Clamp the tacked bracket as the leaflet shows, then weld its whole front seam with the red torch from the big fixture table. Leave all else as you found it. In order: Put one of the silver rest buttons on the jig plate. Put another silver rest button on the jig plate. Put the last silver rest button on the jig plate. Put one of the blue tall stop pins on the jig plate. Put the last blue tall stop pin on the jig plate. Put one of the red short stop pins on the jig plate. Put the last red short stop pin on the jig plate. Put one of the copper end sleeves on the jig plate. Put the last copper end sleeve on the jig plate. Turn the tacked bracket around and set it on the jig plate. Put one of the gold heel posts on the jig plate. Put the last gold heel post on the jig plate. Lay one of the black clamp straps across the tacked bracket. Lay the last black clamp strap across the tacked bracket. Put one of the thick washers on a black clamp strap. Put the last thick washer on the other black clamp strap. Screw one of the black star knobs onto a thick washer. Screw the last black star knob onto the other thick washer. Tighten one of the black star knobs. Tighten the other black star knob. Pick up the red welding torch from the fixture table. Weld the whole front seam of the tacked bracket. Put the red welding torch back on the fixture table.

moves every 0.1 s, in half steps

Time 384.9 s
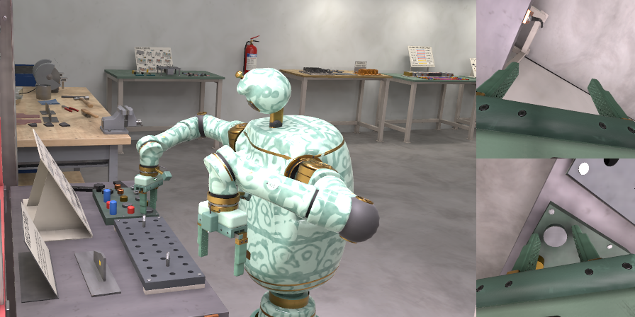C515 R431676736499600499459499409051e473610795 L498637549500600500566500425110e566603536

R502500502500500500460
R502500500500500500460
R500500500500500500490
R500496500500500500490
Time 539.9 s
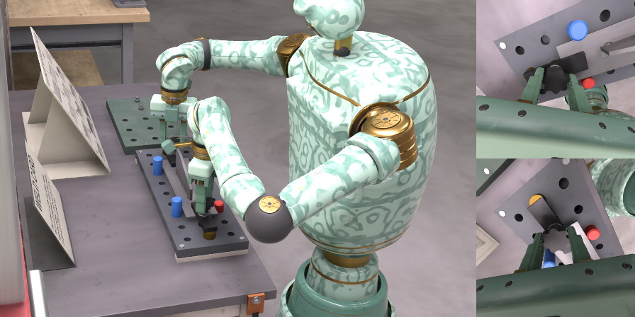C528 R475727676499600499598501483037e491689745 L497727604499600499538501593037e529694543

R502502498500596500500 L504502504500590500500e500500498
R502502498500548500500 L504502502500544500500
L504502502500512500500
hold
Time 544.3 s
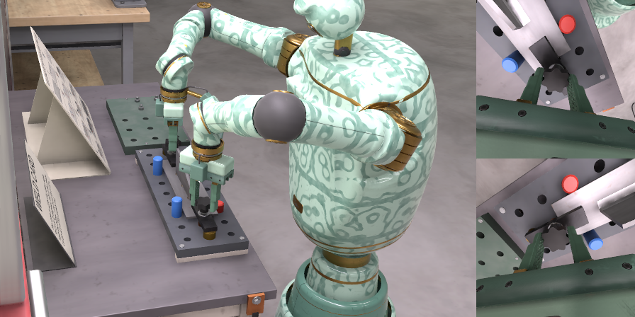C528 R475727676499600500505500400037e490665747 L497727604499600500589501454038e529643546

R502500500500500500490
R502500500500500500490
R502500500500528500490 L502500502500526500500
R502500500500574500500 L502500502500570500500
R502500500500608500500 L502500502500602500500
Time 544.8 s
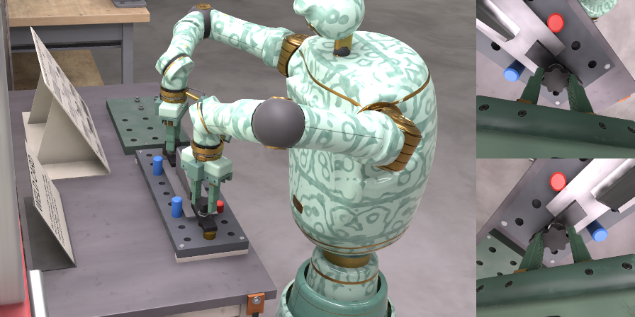C528 R475727676499600500470499405037e490666747 L497727604499600500568501427038e529645545

R502500500500618500500 L502500502500612500500
R502500500500620500500 L502500502500614500500
R502500500500620500500 L502500502500612500500
R502500502500622500500 L502500502498614500500
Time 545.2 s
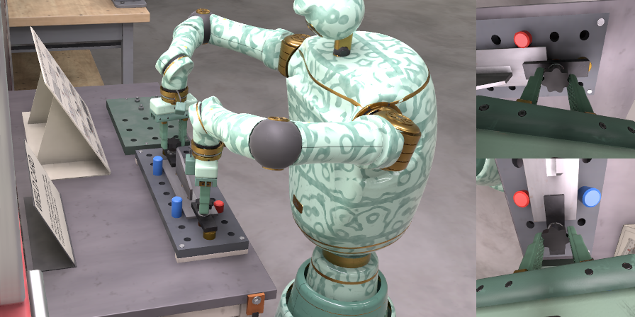C528 R475727676499600499407499463037e490670747 L497727604499600500493500400038e528654542

R502500502500622500500e500512500 L504500502498614500500e497546488
R502500502500622500500 L504500502498616502500
R502500500500620500500 L504500500500614502500
R502500502500622500500 L502500500498614502500
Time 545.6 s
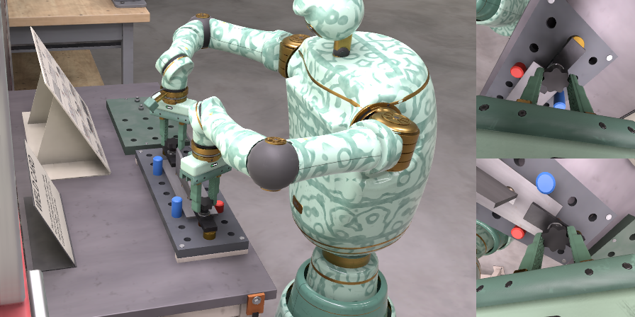C528 R475727676499600499414500551037e490673747 L497727604499600500420500439038e528663539

R502500502500620500500 L502500500498614502500
R502500502502620500500 L502500500498614502500
R502500500502620500500 L502500500498612502500
R502500500500620500500 L502500500500612502500
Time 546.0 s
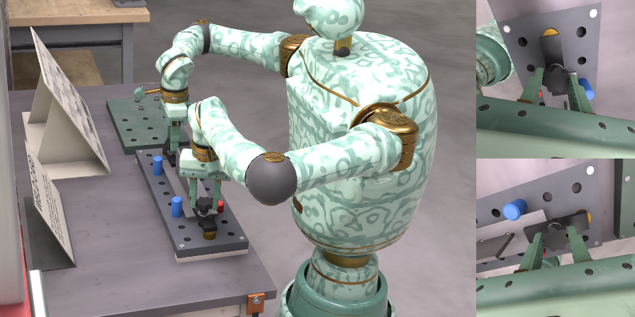C528 R475727676499600499486501599037e490677747 L497727604500600500402500519038e528670539

R502500500500620500500 L502500500500614502500e502544500
R502500500500620500500 L502500502500612502500
R502500500500620500500 L502500502500612502500
R502500500500622498500 L502500502500614502500
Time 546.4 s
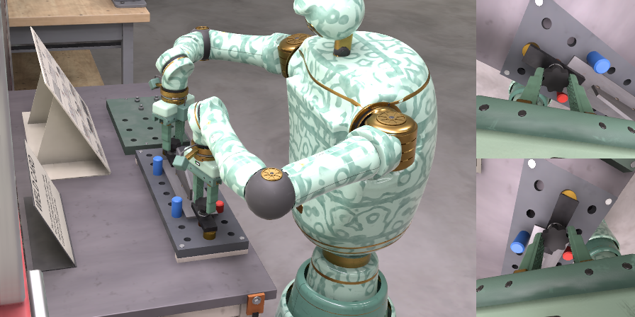C528 R475727676499600499568501574037e490682747 L498727604500600500447500585038e528678539

R502500500500620500500 L502500502500614502500e503546506
R502500500500622500500 L500500502500614502500
R502500500500620500500 L500500502502614502500
R502500500500620500500 L500500502502614502500
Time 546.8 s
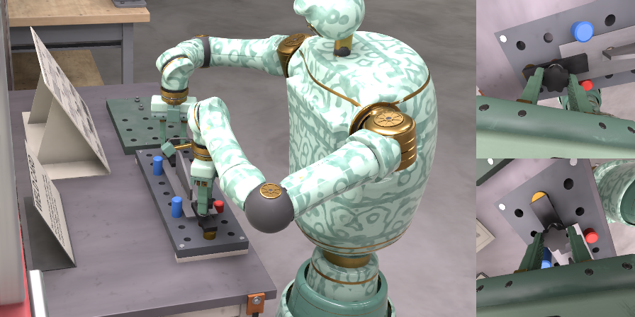C528 R475727676499600500600501493037e491687746 L497727604499600499529501596038e528686541

R502500500500622500500 L502500504502614502500e503546514
R502500500500594500500 L502500504502588502500
R502500500500546500500 L502500504502544502500
hold
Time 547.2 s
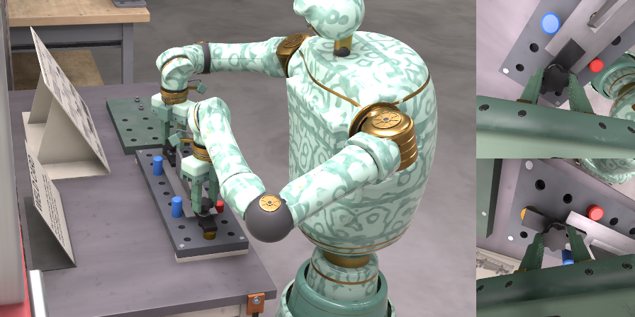C528 R475727676499600500582501442037e491691744 L497727604499600499572501570038e529693542

hold
R502500500500500500513 L502500504502498500512
hold
L500498502
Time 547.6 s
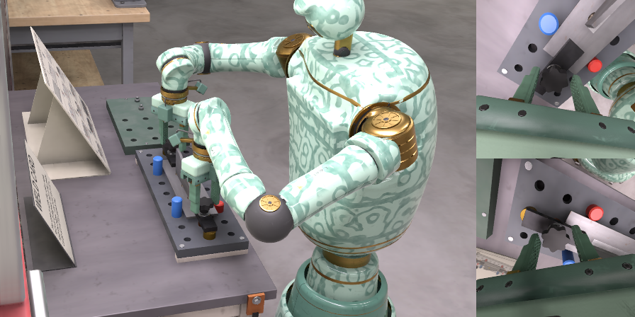C528 R475727676499600500581501442050e491692744 L498727604499600500572501570050e529693543

L500498500
R500500500500490500500 L500498500500492500500
R500498500500450500500 L500498500500454500500
R500498500500406500500 L500498500500412500500e499472490
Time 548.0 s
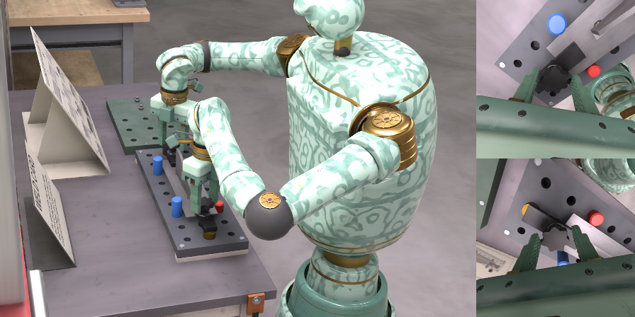C528 R475727676499600500593501464050e491690745 L497727604499600500554500584050e529691542

R502498500500384500500 L502498500500392500500
R502498502500378500500 L502498500500386500500
R500498502500380500500 L502498500500386500500e497462490
R500498500500380498500 L500498500500388500500
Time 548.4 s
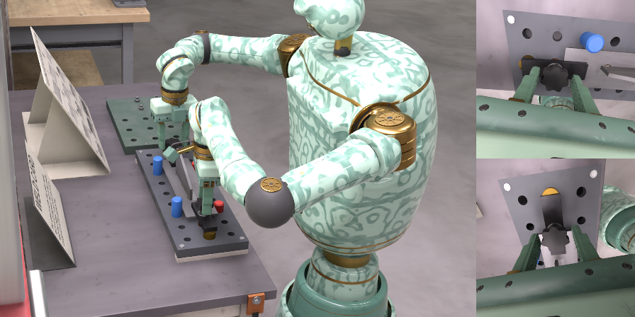C528 R475727676499600500587501550050e490685746 L498727604499600500473500596050e528683540

R500498500500378498500 L500500498500388500500
R502498500498380500500 L500498498502388500500
R502500500498380500500 L502498500502388500500
R502500500500380500500 L502498502500386500500e500466498
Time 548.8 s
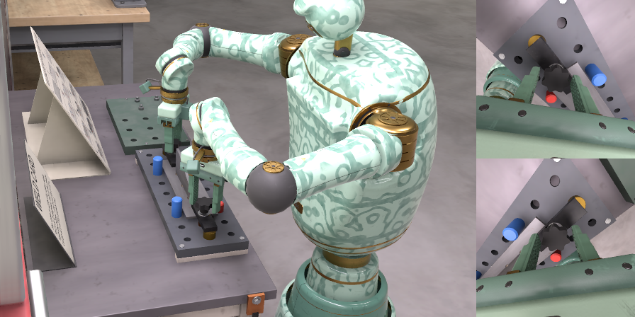C528 R475727676499600500515500599050e490680747 L498727604499600500411499545050e528675539

R500498500500380500500 L500500500500388500500
R500498500498378500500 L500498500502386500500
R500498502498380500500 L502498500502388500500
R502498502500378500500 L502498500500386500500
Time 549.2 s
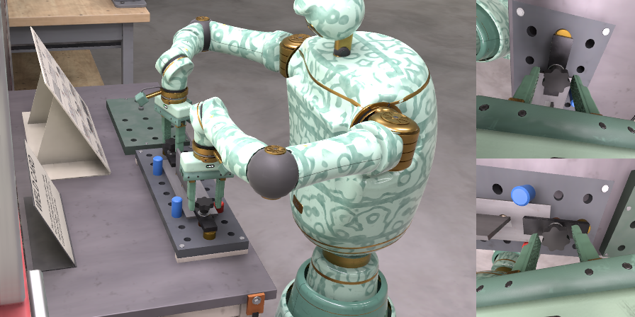C528 R475727676499600500432500573050e490675747 L498727604498600500407498463050e528667539

R502498500500380500500 L500498500500388498500
R500500500498380500500 L500498500502388500500
R500500500498380500500 L500498500502388500500e502470504
R502498500500380500500 L502498500502388500500
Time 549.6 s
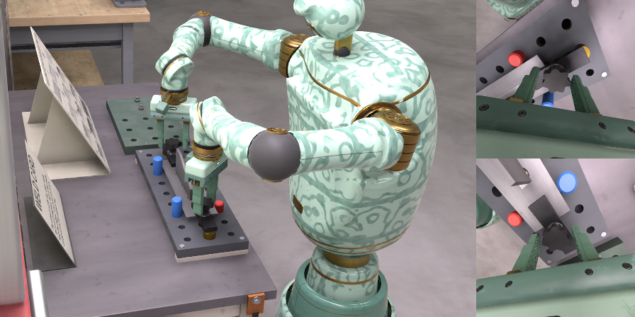C528 R475727676499600499400499493050e490671747 L498727604499600500465500406050e528659540

R500498500500378500500 L502500500500386500500
R500498500500380500500 L502500500500388500500
R502498500500380500500 L500498500502388500500
R502498500500380500500 L500498500502388500500
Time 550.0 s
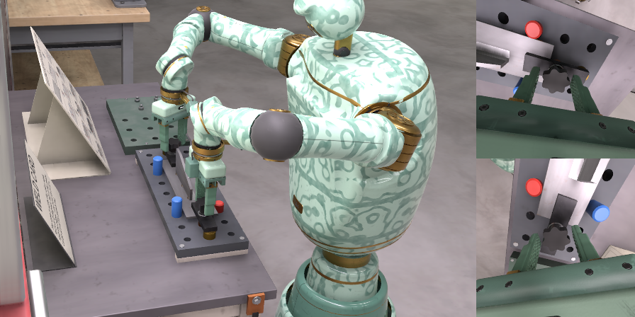C528 R475727676499600500443499418050e490668747 L497727604498600500546501411050e529650543

R500500500500380500500 L502498500500388500500
R500500500500388500500 L502498500500394500500
R502498502500430500500 L500498500502434500500
R502498500500472500500 L500498500502476500500
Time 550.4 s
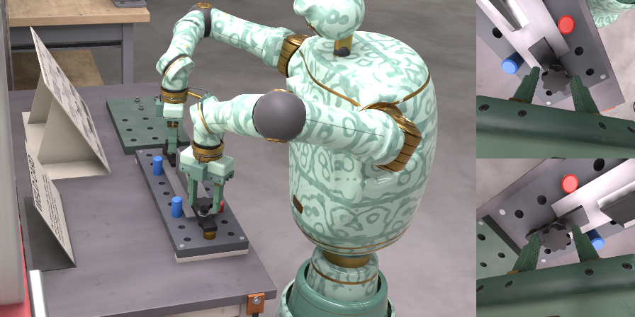C528 R475727676499600500504500400050e490665747 L497727604499600500588501453050e529643546

hold
hold
R500500500500502500460 L502500500500502500460
R500498500500502500460 L502500500500502500460
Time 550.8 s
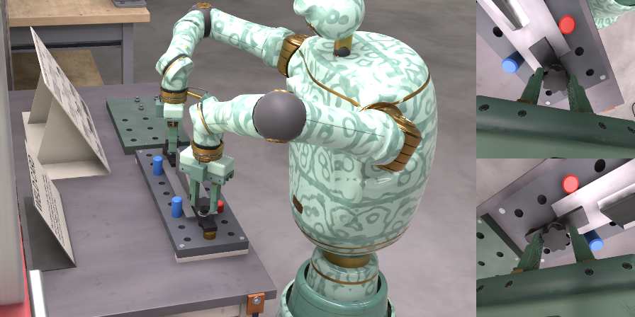C528 R475727676499600500505500400038e490665747 L497727604499600500588501453037e529643546

R502498500500500500460 L502500500500500500463
R502498500500500500490
R502498500500508500490 L502500500498508500500
R502498500500550500490 L502500500498548500500
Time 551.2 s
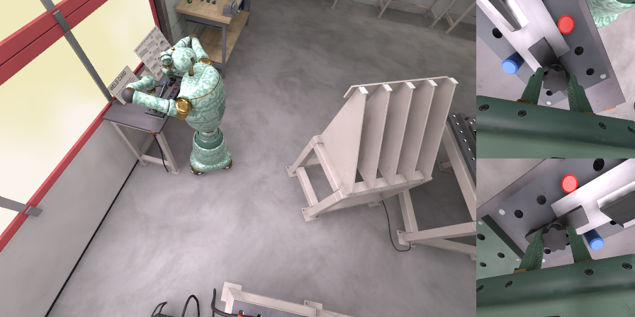C561 R372818622499600500445500417038e423756674 L353818550499600501544501410037e348734484

R502500499500594500500 L502500499500588500500
R502500499500616500500e501510502 L502500499500608500500
R502500499500620500500 L502500499498612501500
R502500499500620500500 L502500499498612501500
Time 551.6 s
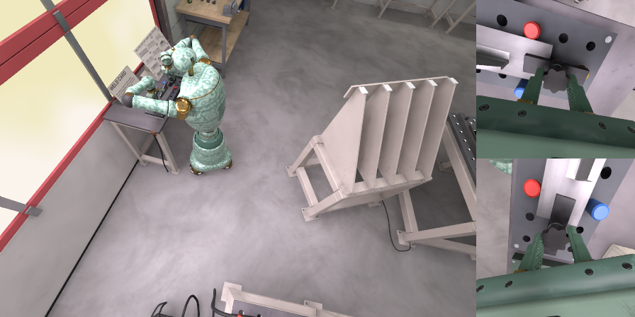C561 R372818622499600500401499487038e423758674 L353818550499600501466500406037e346741481

R502500499500622500500 L503500500500614500500e490546490
R502500499500620500500 L503500500500612500500
R502500499500620500500 L503500500501612502500
R503500500500622500500 L503500500501614502500
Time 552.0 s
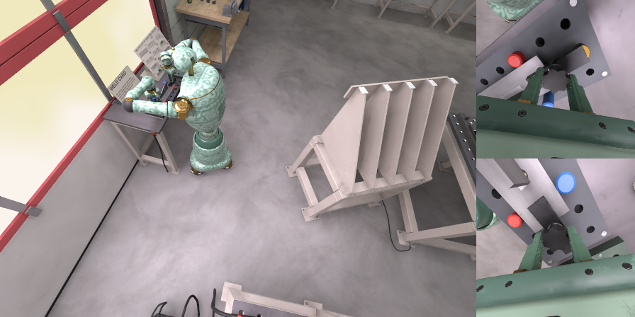C561 R372818622499600500427499568038e423762674 L353818550499600501408500461037e344750479

R502500499500622500500 L503500500500614503500
R502500499500622500500 L503500500500614503500
R502500499500620500500 L503500500501614502500e498544497
R502500499500622500500 L503500500501614502500
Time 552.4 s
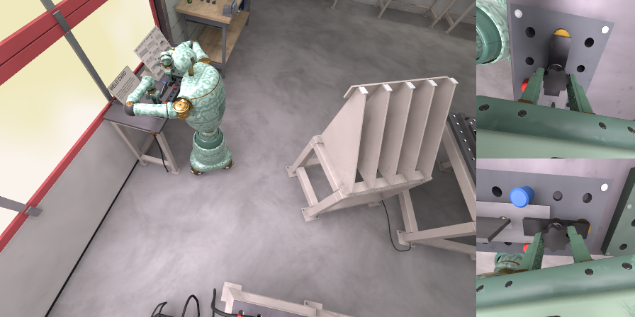C561 R372818622499600500508500600038e424766674 L353818550500600500410499543037e343758478

R502500499500622500500 L503500500501614502500
R502500499500620500500 L503500500501612502500
R502500499500622500500 L503500500501614502500
R502500499500620500500 L503500500501612502500e501544502
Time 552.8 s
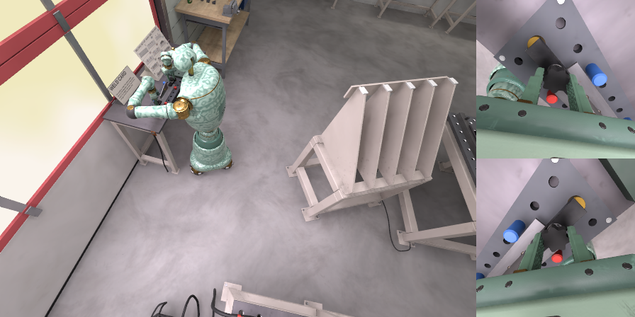C561 R372818622498600500583501556038e424771674 L353818550500600500471500596037e343766478

R502500499499622498500 L503500500501614502500
R502500499499620498500 L503500500501612502500
R502500499500622500500 L503500500501614502500
R502500499500620500500 L503500500503614500500e508546504
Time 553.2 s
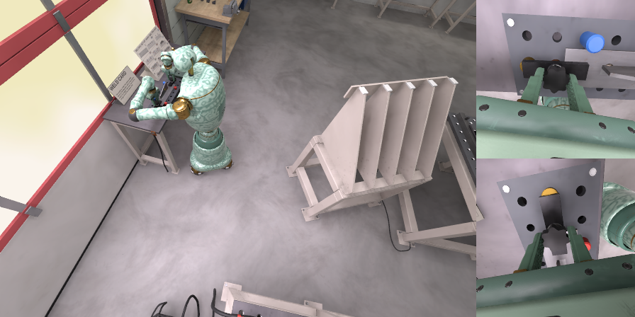C561 R372818622499600500595501470038e423776673 L353818550499600500552501586037e344774479

R502500499499620498500 L504500502503612500500
R502500499500622500500 L504500502503614500500
R502500499500612500500 L504500502503604500500e511542507
R502500499500570500500 L504500502503566500500
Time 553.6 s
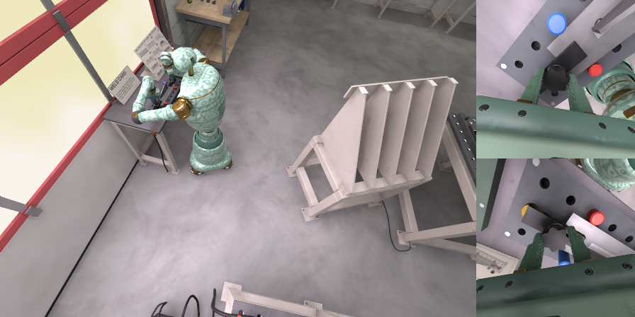C561 R372818622499600500542501409038e423781672 L352818550499600500597501525037e345782481

R502500499500526500500
L504500502502504499500
hold
hold
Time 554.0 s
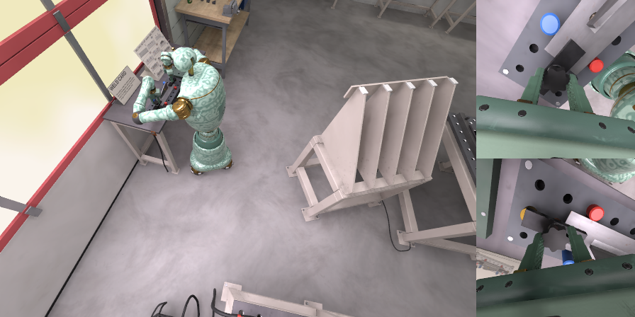C561 R372818622499600500538501407038e423782671 L352818550499600500598501520037e346784481

R502500499500500500512 L504500502502498499513
hold
hold
hold
R500498500500492500500 L502498499500492500500
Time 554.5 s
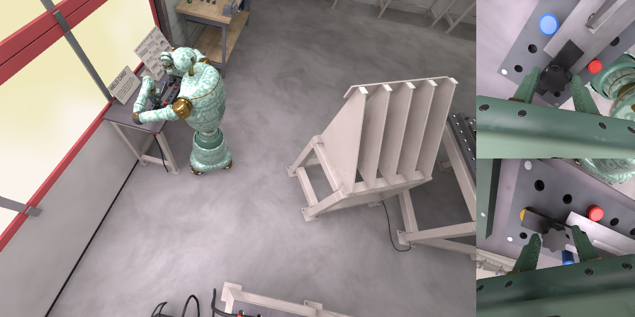C561 R372818622499600500538501407050e423782671 L353818550499600501598501520050e346784481

R500498500500450500500 L502498499500454500500
R500498500500406500500 L499498498500412500500
R502498499500384500500 L499498498500392500500e492466493
R503498500500380500500 L500498500500388500500
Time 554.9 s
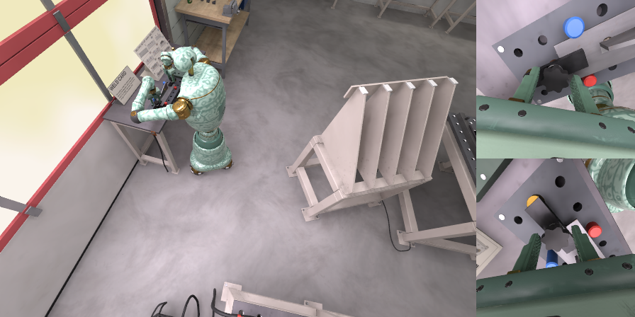C561 R372818622499600500582501443050e423778672 L353818550499600501573500568050e345778480

R501498502500380500500 L502498499500388500500
R500498500500378500500 L502498499500386500500
R500498500500378500500 L502500499502386499500e496464495
R500498500500380500500 L500500500502388499500
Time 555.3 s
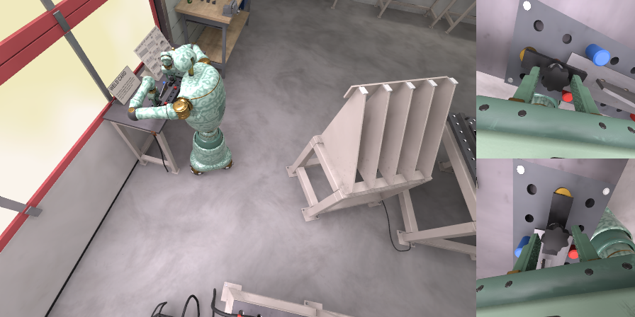C561 R372818622499600500596501529050e423773674 L353818550499600501499499600050e343770478

R502498499500380500500 L500498500500388500500
R502498499499380498500 L500498500500388500500
R502500499499380498500 L500498500502386499500e500466500
R500500500498378501500 L502498499502386499500
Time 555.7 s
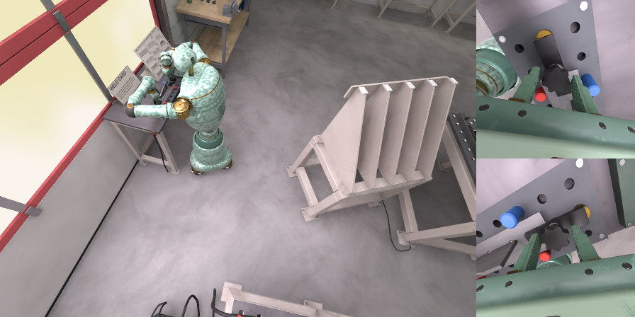C561 R372818622500600500538500593050e423768674 L353818550499600501425499566050e343762478

R500498500498380501500 L502498499500388500500
R503498500498378501500 L502498499500386500500
R501498502500380500500 L500498500502388499500
R500498500500380500500 L500498500502388499500e504470505
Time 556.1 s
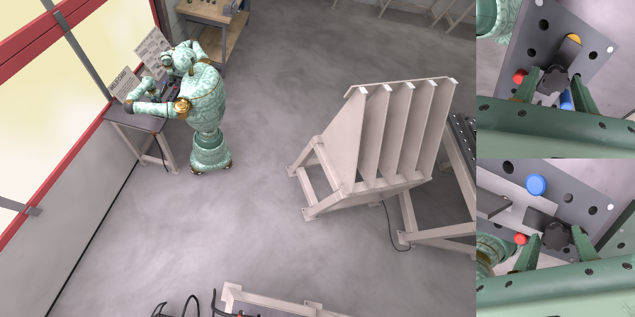C561 R372818622499600500451499587050e423764674 L353818550498600501401499488050e344753479

R499498498498380501500 L500498500500388497500
R502500499498380501500 L502500499500388497500
R503500500500380500500 L502500499500388500500
R502498499500380500500 L502498499500388500500
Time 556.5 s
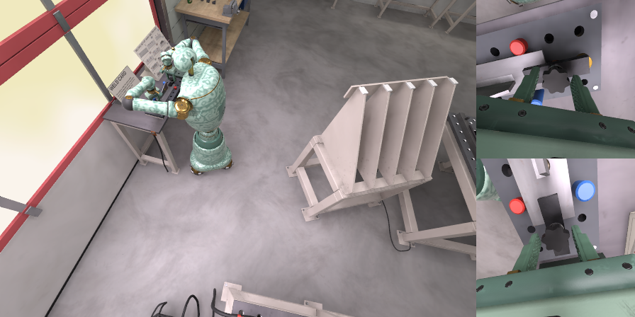C561 R372818622499600500401499516050e423760674 L353818550499600501442500418050e345746480

R500498500500380500500 L500498500500388500500
R500498500500378500500 L500498500502386499500
R500498500500378500500 L502498499502386499500
R502498499500386500500 L502498499500394500500
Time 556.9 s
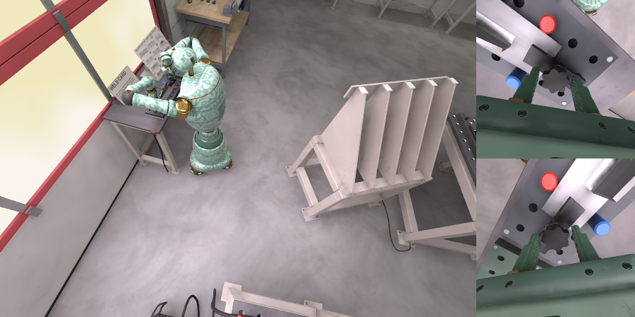C561 R372818622499600500426499433050e423757674 L353818550499600501522501403050e347737483

R502500499500430500500 L500498500500436500500
L500498500500476500500
hold
R500498500500500500500
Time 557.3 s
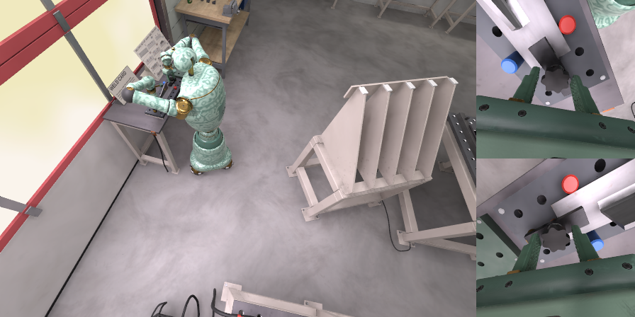C561 R372818622499600500450500413050e423756674 L353818550499600500550501413050e348733484

hold
hold
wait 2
R502498499500500500460 L502500499500500500460
R502498499500500500460 L502500499500500500460
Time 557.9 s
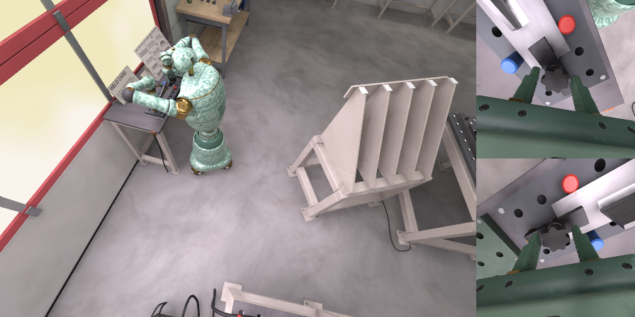C561 R372818622499600500450500413042e423756674 L353818550499600500549501413042e348733484

R502500499500500500460 L500500500500500500460
R502500499500500500490 L502500499500500500490
R502500499500528500490 L502500499500524500490
R502500499500574500490 L502500499500570500490e487532487
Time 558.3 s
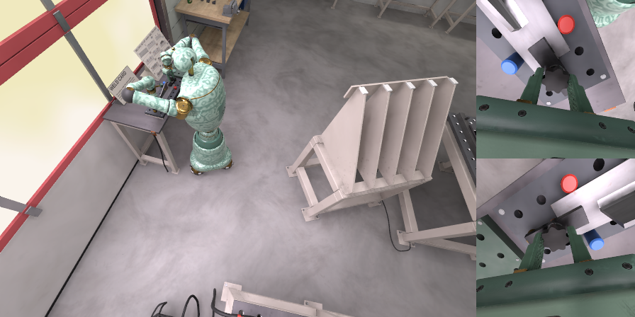C561 R372818622499600500444499417037e423756674 L353818550499600501543501410038e348734484

R502500499500608500500 L502500499500602500500
R502500499500620500500 L502500499500614500500
R502500499500622500500 L502500499500612500500
R502500499500620500500e501510502 L502500499500610500500
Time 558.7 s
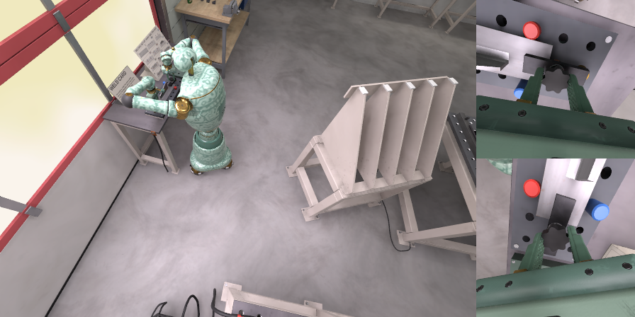C561 R372818622499600500401499486037e423760674 L353818550499600501467500406038e345743481

R502500499500622500500 L503500500500614500500
R502500499500620500500 L503500500501612502500
R502500499500622500500 L503500500501614502500
R502500499500620500500 L503500500501612502500
